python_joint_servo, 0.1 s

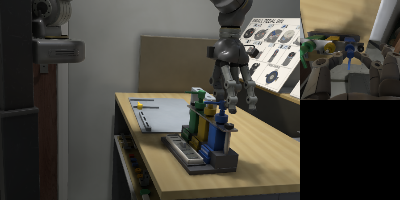R joints 52 48 -23 80 1 63 18, 316 -605 1024, -2 -5 -100, -39 -92 6, 18, tips 0 -21 175, 30 96 176, 0 21 177, -30 95 176. Torso joints 866. Base. Camera -450 -1146 1234, 64 73 -24, 76 -65 6
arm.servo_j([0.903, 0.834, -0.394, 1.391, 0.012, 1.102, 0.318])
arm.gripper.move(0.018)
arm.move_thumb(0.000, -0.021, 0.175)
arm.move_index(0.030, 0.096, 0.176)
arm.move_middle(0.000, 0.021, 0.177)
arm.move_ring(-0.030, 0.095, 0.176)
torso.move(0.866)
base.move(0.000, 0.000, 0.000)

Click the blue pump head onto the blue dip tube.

arm.servo_j([0.907, 0.852, -0.390, 1.388, 0.016, 1.095, 0.318])
arm.gripper.move(0.004)
arm.move_thumb(0.000, 0.002, 0.165)
arm.move_middle(0.000, -0.018, 0.158)
torso.move(0.865)
